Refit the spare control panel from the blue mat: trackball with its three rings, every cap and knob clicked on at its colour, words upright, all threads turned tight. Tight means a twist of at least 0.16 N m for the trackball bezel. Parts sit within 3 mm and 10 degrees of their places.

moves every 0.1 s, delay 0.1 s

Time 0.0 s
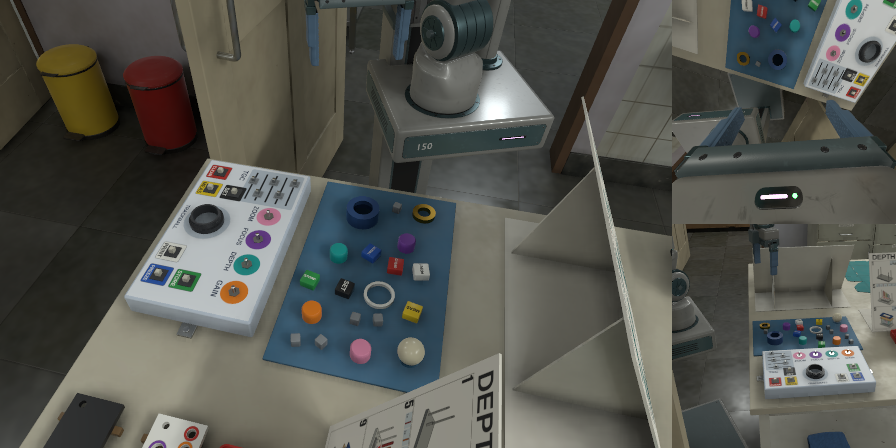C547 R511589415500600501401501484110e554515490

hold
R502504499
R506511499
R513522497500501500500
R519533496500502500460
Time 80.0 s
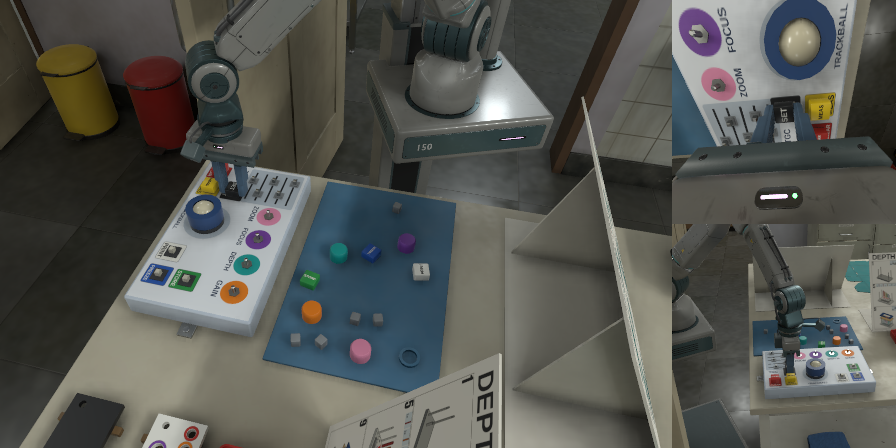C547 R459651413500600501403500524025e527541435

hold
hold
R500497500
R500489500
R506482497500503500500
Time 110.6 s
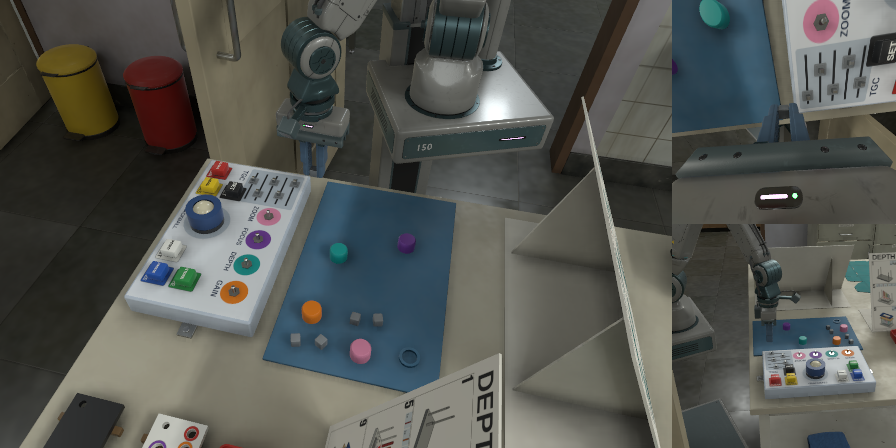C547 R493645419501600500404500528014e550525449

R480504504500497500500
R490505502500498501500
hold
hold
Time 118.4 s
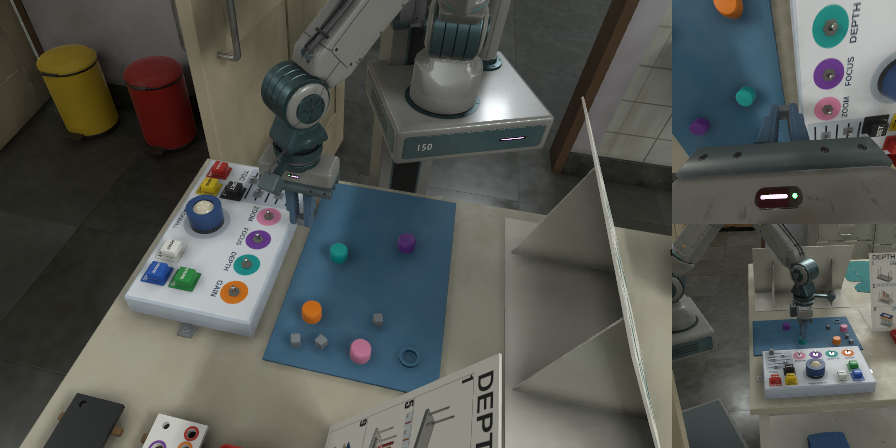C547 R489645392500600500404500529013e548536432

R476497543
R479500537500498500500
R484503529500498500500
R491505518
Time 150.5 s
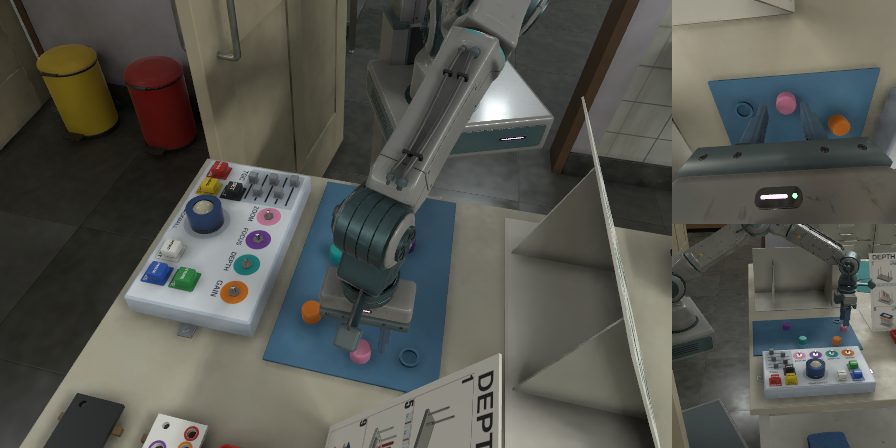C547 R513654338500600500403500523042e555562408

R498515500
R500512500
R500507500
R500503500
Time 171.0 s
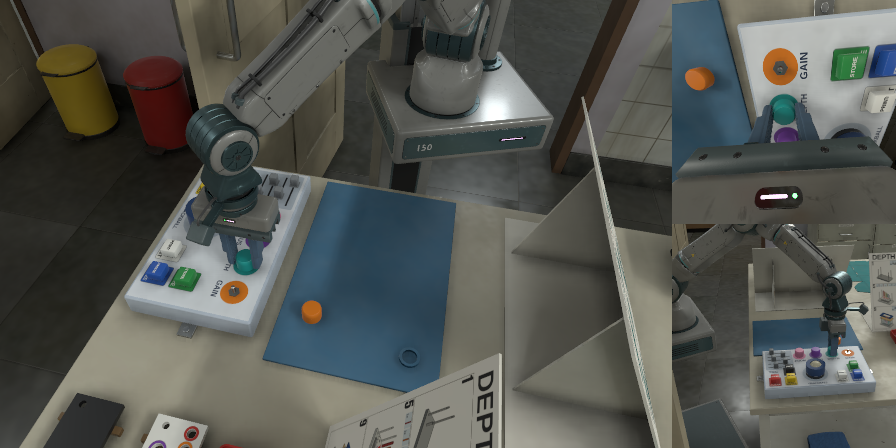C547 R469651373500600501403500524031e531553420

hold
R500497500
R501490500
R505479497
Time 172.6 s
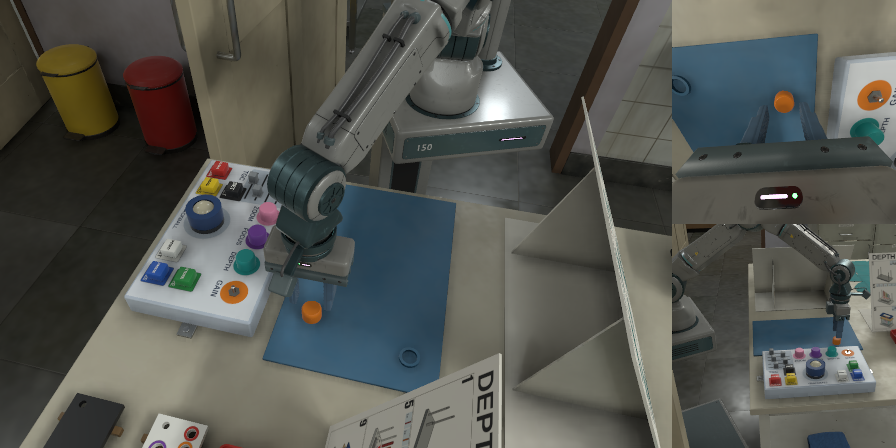C547 R495652355500600501403500524041e545554415

R500500500
hold
R500503500
R499509500
R499514500
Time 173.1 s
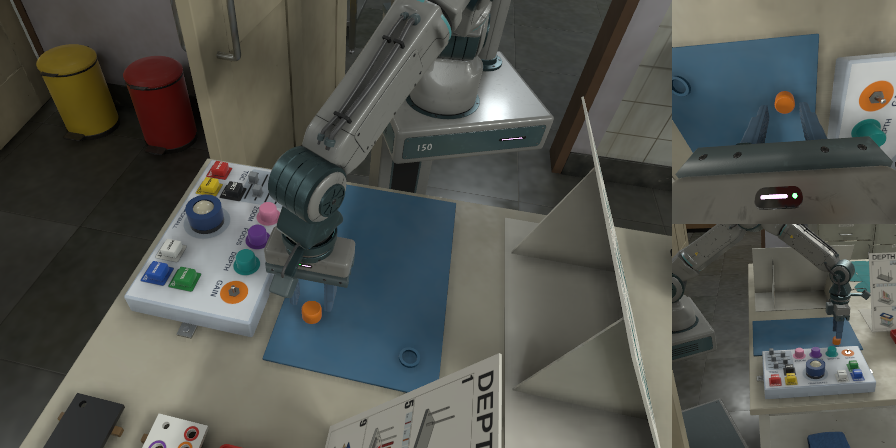C547 R495653355500600501403500524041e545554415

R499516500
R500514500
R500510501
R500505501
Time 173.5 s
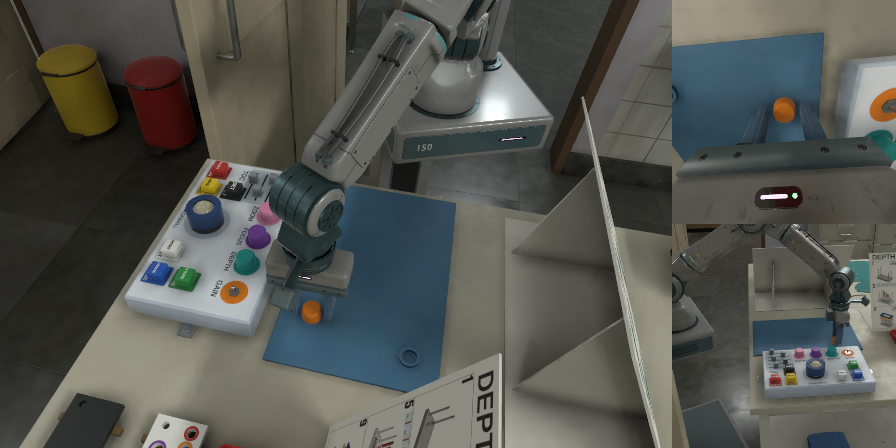C547 R495659355500600501403500523041e544557413

Re503503497
hold
hold
R500500500500500500460
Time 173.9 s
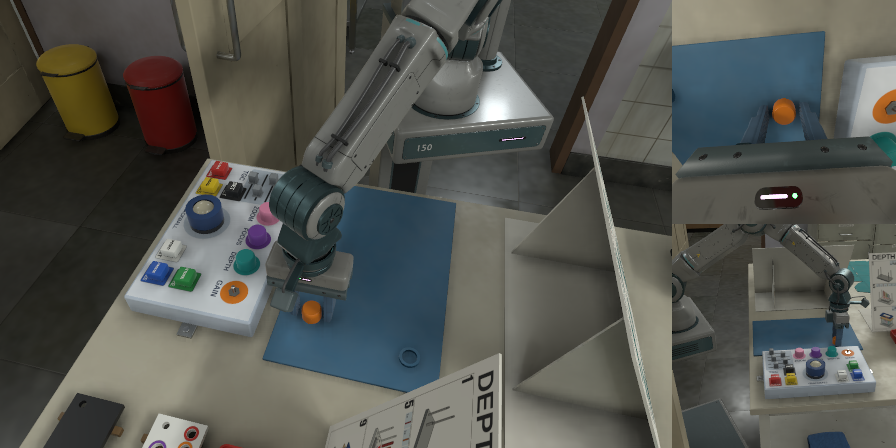C547 R495660355500600501403500524041e545558412

hold
hold
R500500500
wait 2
R496493501
R490486502
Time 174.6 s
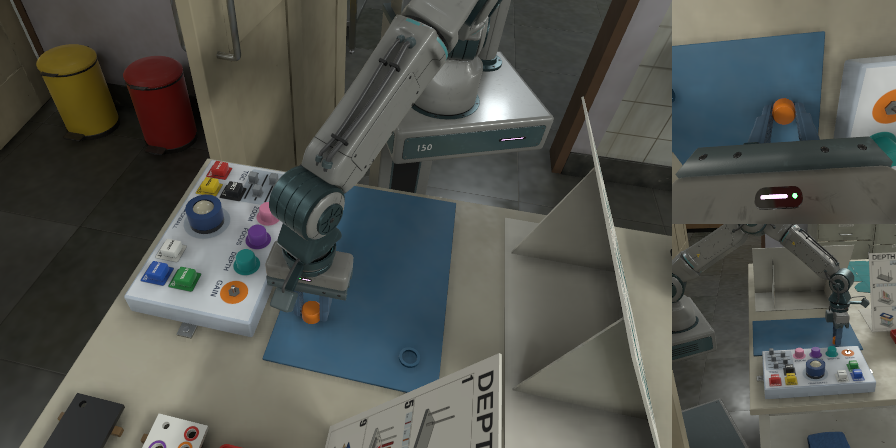C547 R495660355500600501403500524029e545558412

R477478504
R465474505
R454472507
R451475509
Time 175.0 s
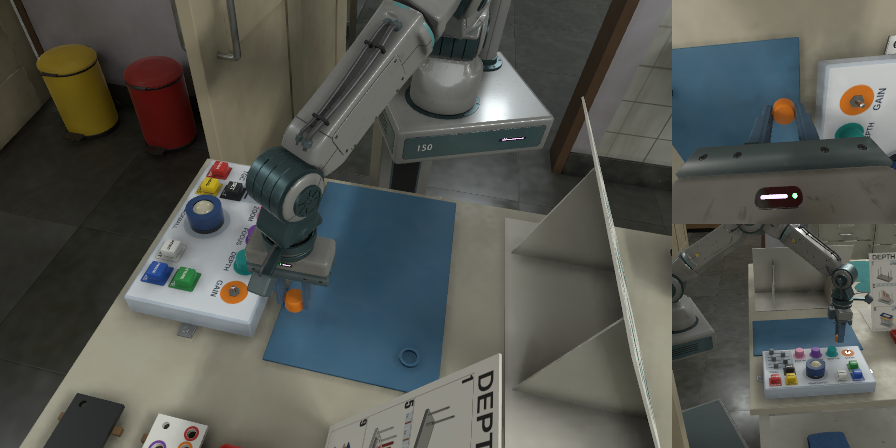C547 R486652356500600501403500524029e541557414

R455482508
R464490506
R478499503
R489503501
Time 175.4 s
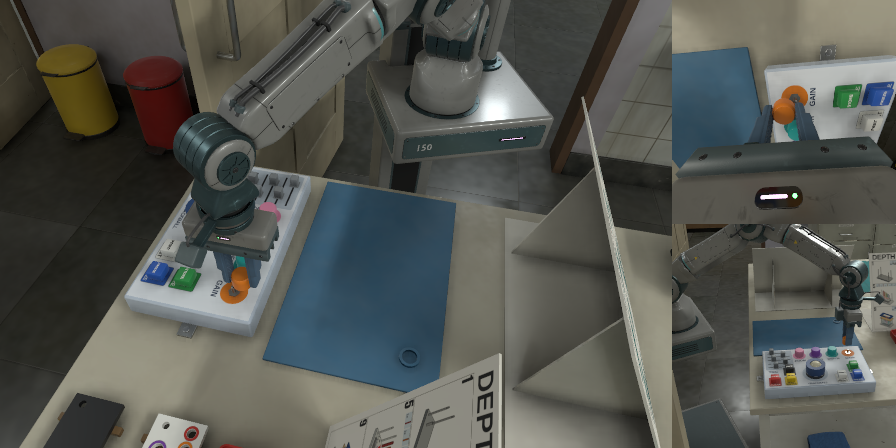C547 R468644359500600501403500524029e530560416

R497504501
hold
R500500500
hold
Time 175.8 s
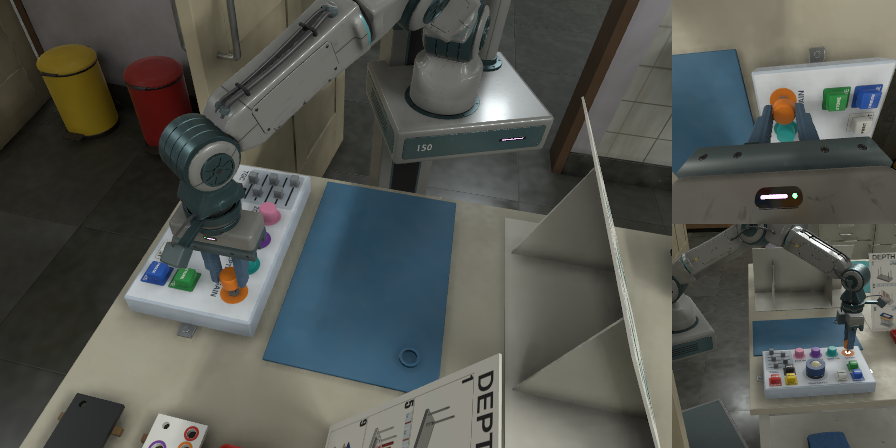C547 R465645360500600501403500524029e528561416

hold
R501503500
R501506500
R501508500
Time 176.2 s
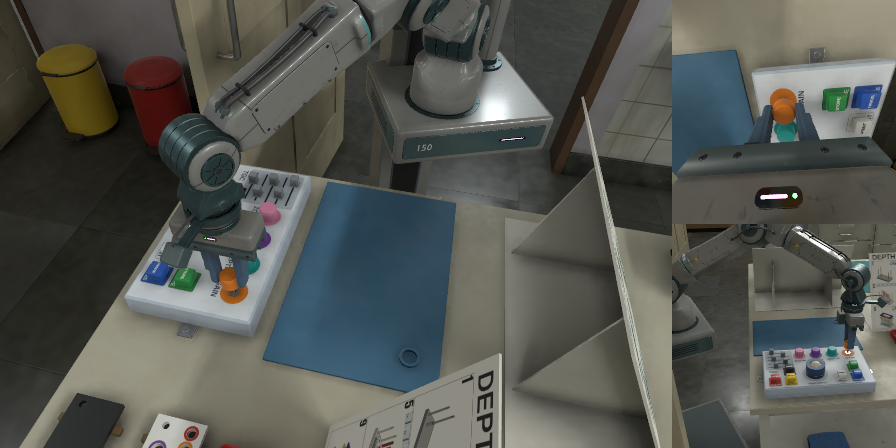C547 R465645360500600501403500524029e527561416

R500509500
R500509500
R500510500
R500510500
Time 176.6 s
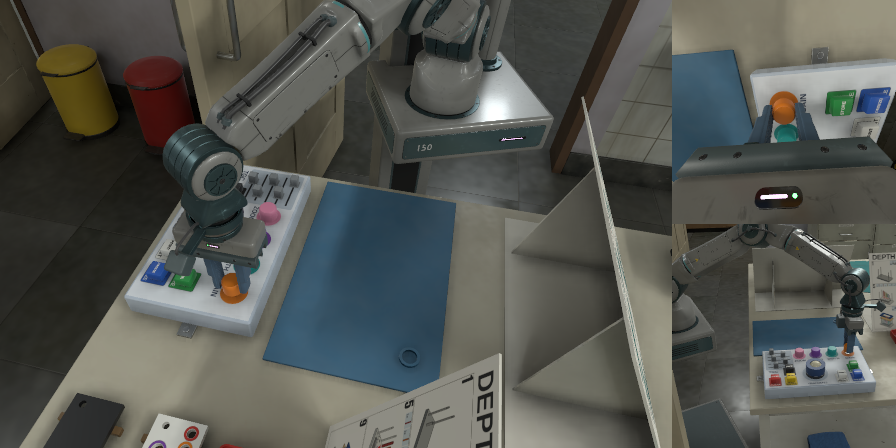C547 R465649360500600501403500524029e527563415

R500510500
hold
hold
R500504500
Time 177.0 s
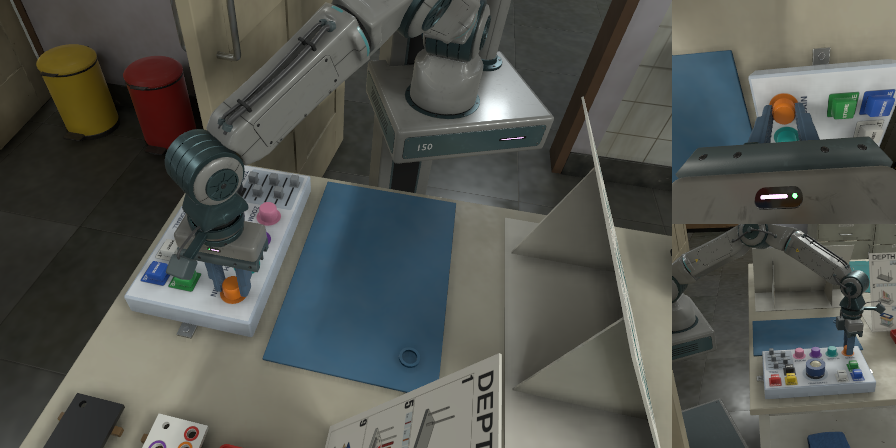C547 R466651360500600500403500524029e527563415

R500500500
R500499500
hold
hold
R500499500500500500512
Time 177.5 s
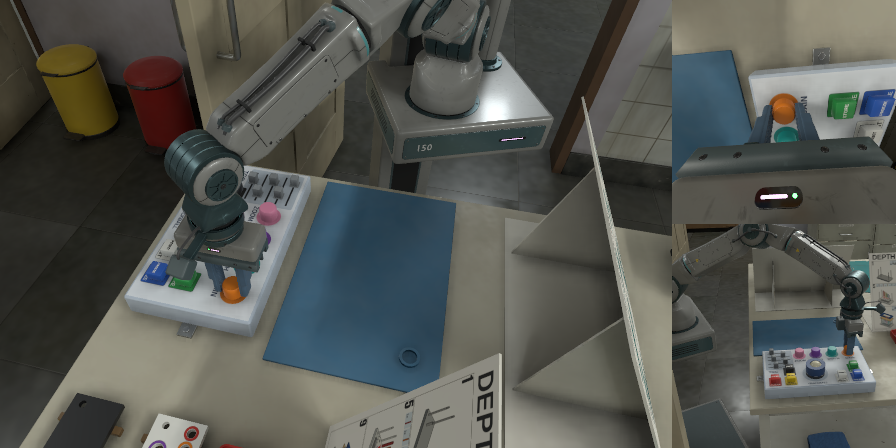C547 R466651360500600501403500524029e527563415

hold
hold
hold
R500495500
R501487500
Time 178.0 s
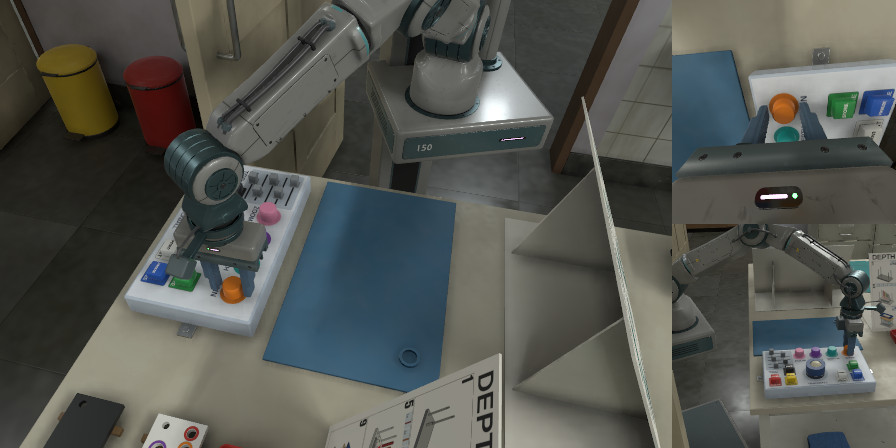C547 R465650360500600501403500524041e527563415

R503475501
R508463503
R515457505500500500529
R523458508
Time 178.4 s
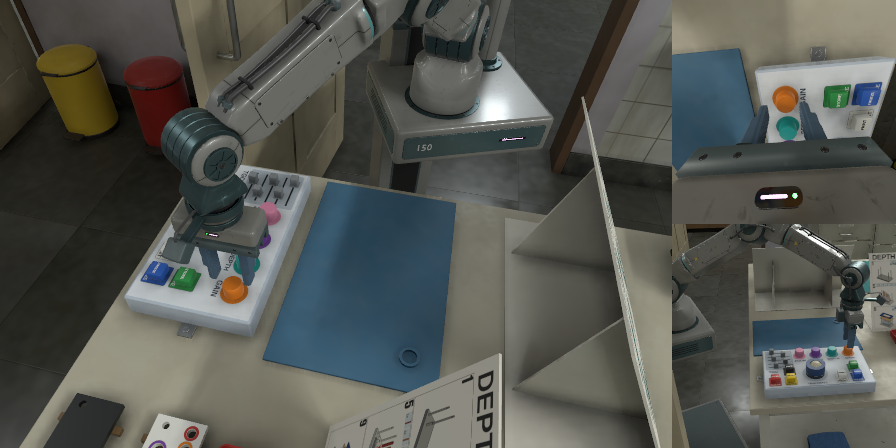C547 R467641360500600501403500524041e529559417

R532464511e529469514
R542471513
R545480514
R542489513
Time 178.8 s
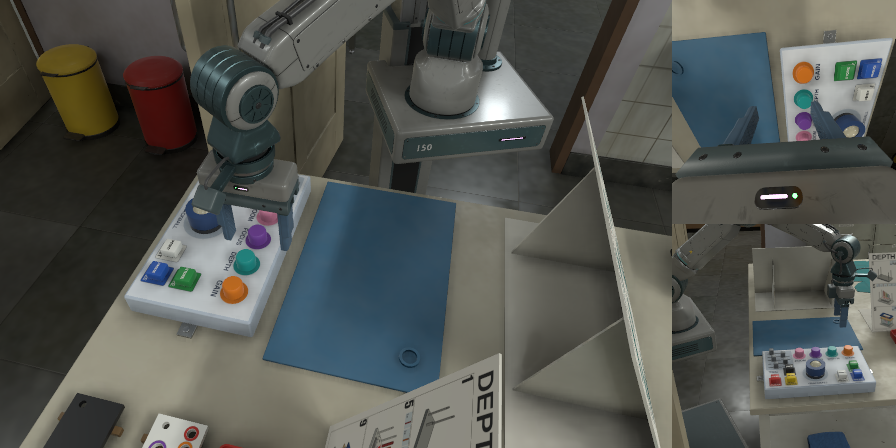C547 R479626364500600500403500524070e540546424

R532495511
R521498506
R511499503
hold
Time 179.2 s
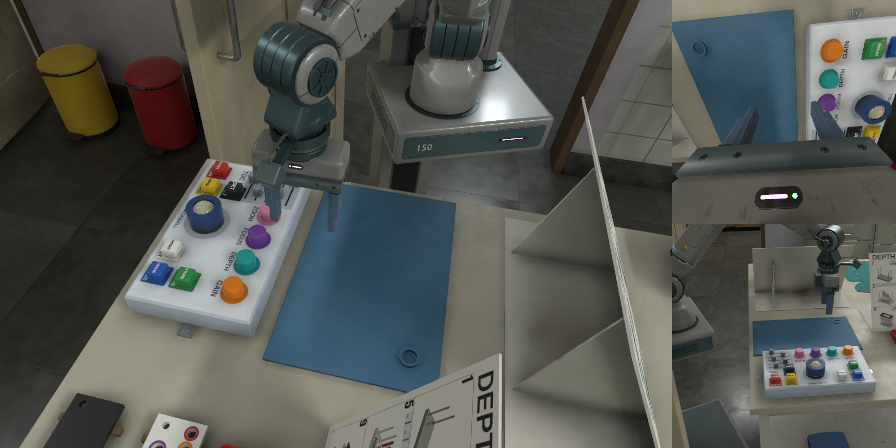C547 R493623369500600500403500524070e549537430

hold
hold
hold
hold
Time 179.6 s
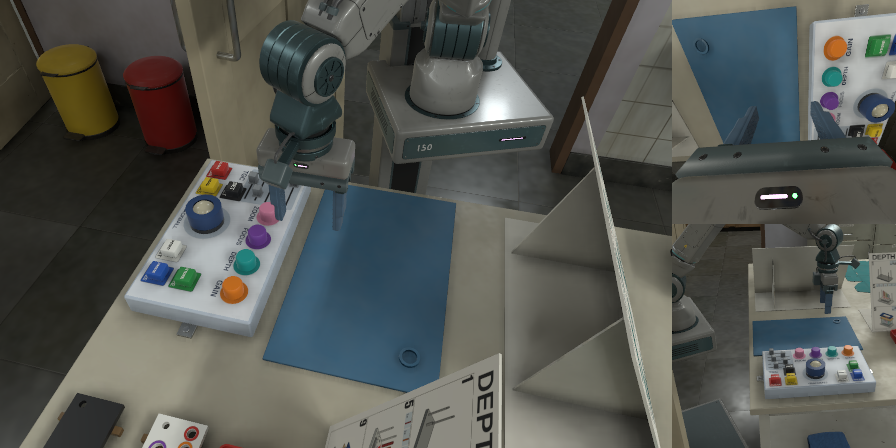C547 R494623369500600501403500524070e550537431

hold
hold
hold
hold
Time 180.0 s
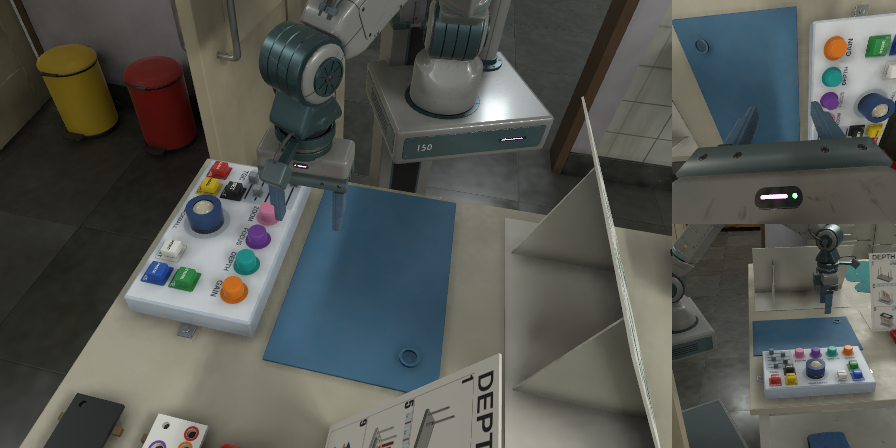C547 R494623369500600501403500524070e550537431

hold
hold
hold
hold
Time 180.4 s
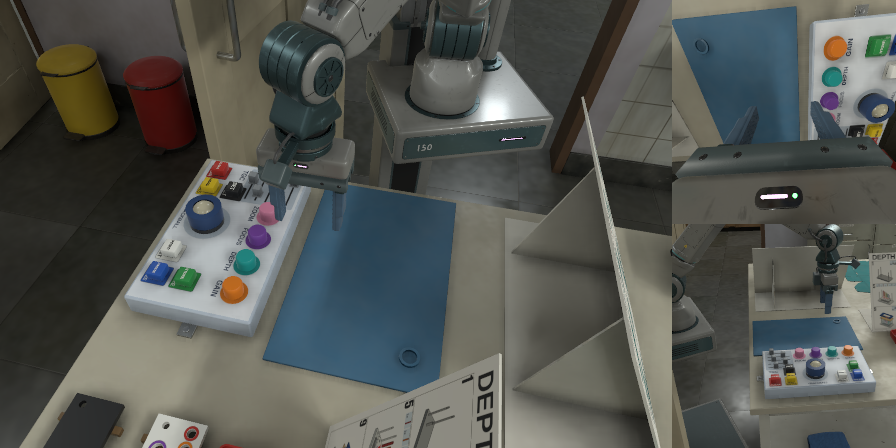C547 R494623369500600501403500524070e550537431

done
